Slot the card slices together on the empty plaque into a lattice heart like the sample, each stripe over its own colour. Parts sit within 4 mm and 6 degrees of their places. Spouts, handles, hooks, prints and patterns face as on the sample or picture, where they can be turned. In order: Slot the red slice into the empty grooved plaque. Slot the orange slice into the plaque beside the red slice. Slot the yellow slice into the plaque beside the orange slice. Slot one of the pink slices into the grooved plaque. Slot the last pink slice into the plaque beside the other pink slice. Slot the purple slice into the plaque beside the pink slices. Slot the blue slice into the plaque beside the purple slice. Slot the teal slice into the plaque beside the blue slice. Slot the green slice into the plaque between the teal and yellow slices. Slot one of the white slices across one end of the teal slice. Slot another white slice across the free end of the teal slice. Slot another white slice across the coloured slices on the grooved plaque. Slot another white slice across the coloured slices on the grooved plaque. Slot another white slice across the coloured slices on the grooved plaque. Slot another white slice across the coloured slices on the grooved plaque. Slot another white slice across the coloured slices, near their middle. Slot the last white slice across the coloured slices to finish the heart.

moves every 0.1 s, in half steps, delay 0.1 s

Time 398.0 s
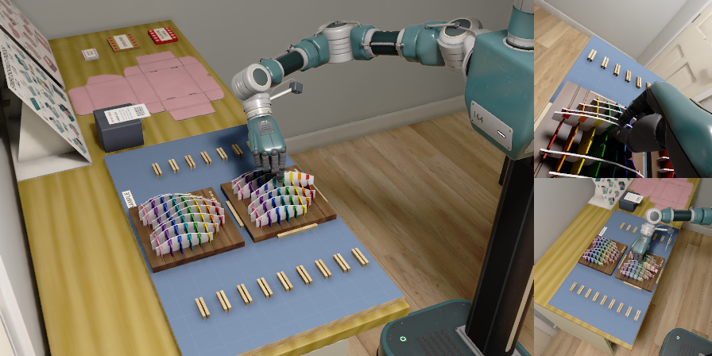C535 R507707543510599488527486405000t515543624i517554625m507545563r490543556l478542551e547664631

R502500499500504503500
R504500499
R506502501500504503500
Rt503515495i502484493
hold
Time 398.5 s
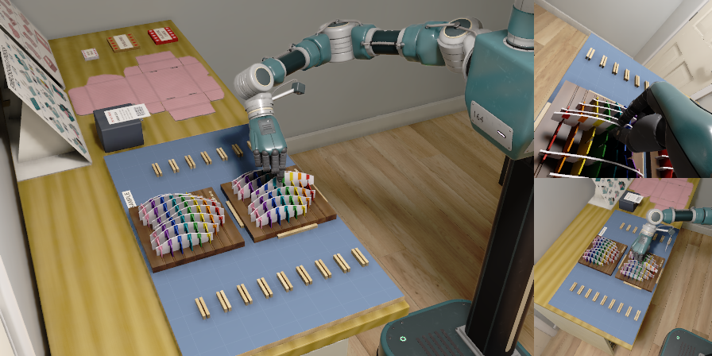C535 R507707544508599488525486404000t515543624i517554625m507545563r490543556l478542551e548663633

R503504497
R502506499
R500506497
R502500499
R504500499
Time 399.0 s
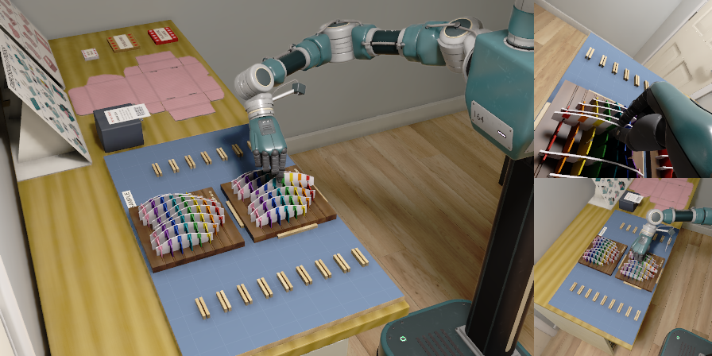C535 R507707543508599488525486404000t515542624i516554625m507545563r490543556l478542551e548663633

hold
R504498499t504516493
hold
hold
hold
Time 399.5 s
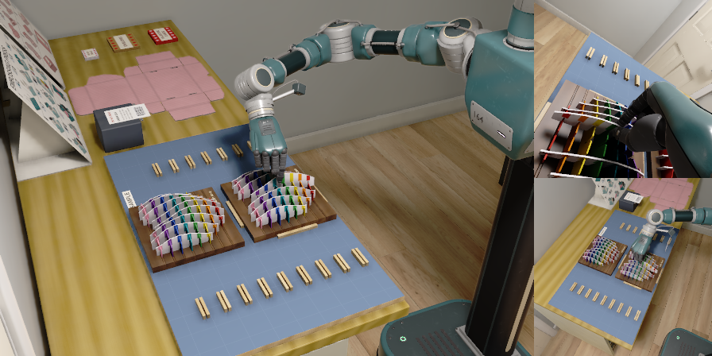C535 R507707544508599488525486404000t515542624i516554625m507545563r490543556l478542551e548663633

R504500499
R503500497501498502500
R503502497
hold
R502502499
R504504499
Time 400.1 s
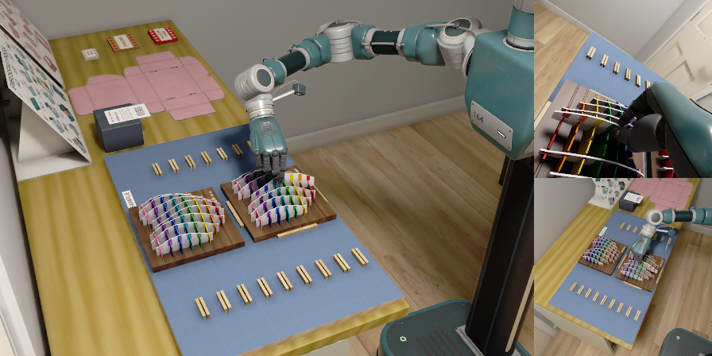C535 R507708543508599488526487404000t515542624i516554625m507545563r490543556l478542551e548664633

R506504501500500503500
R506506501
hold
R502500499
R504500499
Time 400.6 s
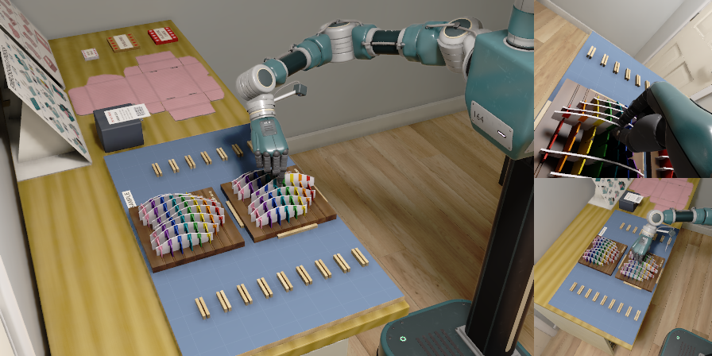C535 R507708543506599488526487404000t515542624i516554625m507545563r490543556l478542551e548664633

hold
hold
hold
hold
hold
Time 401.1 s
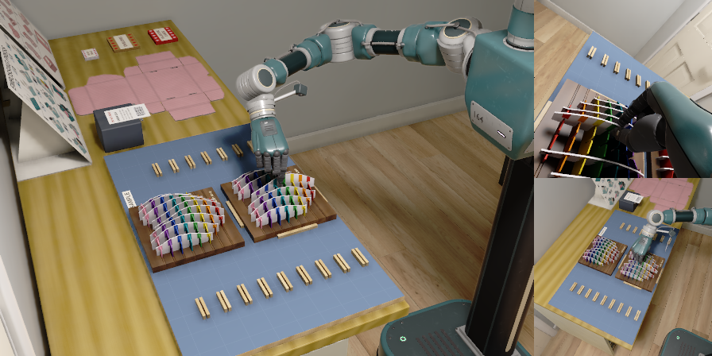C535 R508708544506599488526487404000t515542624i516554625m507545563r490543556l478542551e548664633

R503502500500500497500
R500500500502500496500
R499500498502500496500
R497502497502500496500
R497502497502500496500
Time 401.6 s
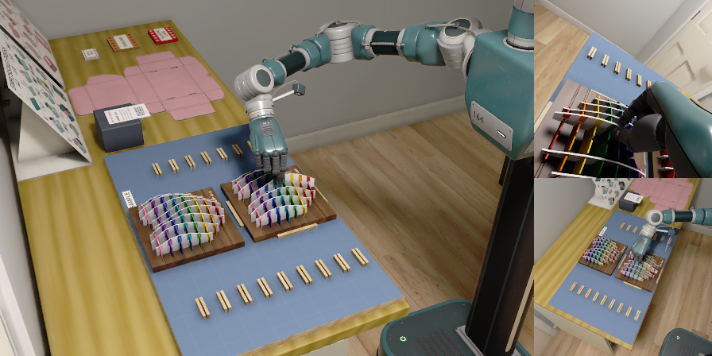C535 R507708544509599489526487404000t515542624i516554625m507545563r490543556l478542551e547664632

hold
R502502499
R503502500
R506504501500500503500
hold
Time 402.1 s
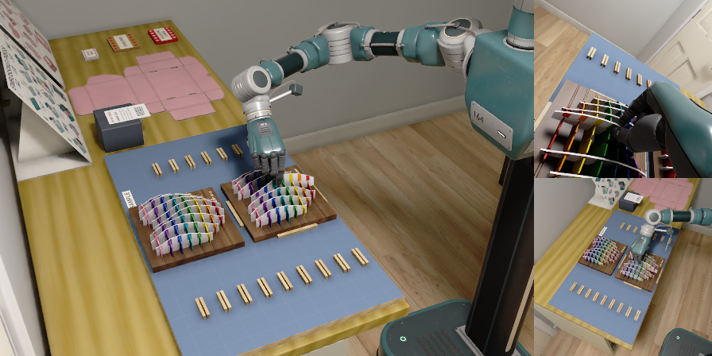C535 R507708543511599490526487404000t515542624i516554625m507545563r490543556l478542551e547664631

R506506501500500503500
hold
R502498499
R502498499
hold
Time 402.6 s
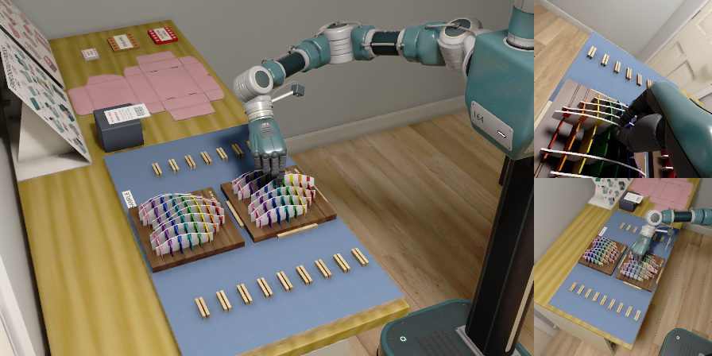C535 R507708543509599489526487404000t515542624i516554625m507545563r490543556l478542551e547664632

hold
hold
hold
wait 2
R506500498501500502500
R506500498501500504500
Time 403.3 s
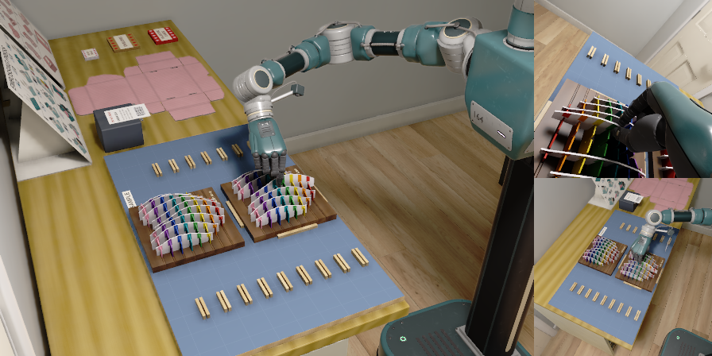C535 R507708543509599489526487404000t515542624i516554625m507545563r490543556l478542551e547664632

R506500498
R504502499500500503500
hold
R502504499
R500504497500500497500
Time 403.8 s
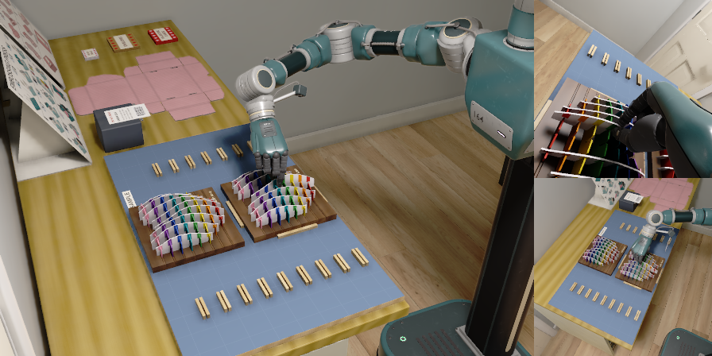C535 R507708543507599489526488404000t515542624i516554625m507545563r490543556l478542551e548664633

R500506497
hold
R503506497
R504506499
R506508501500500503500
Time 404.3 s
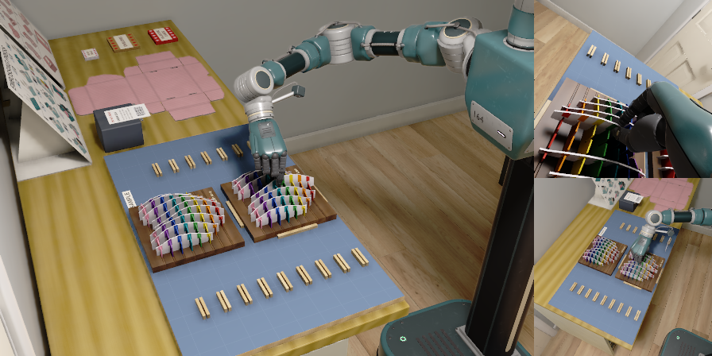C535 R507709543508599489526488404000t515542624i516553625m507545563r490543556l478542551e547664632

R506508501
hold
R502498499
hold
hold
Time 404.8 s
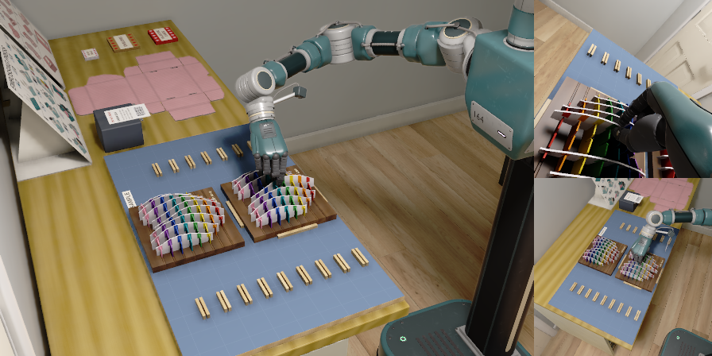C535 R507709543507599489526488404000t515542624i516554625m507545563r490543556l478542551e548664632

hold
hold
hold
hold
R504498499498500501500
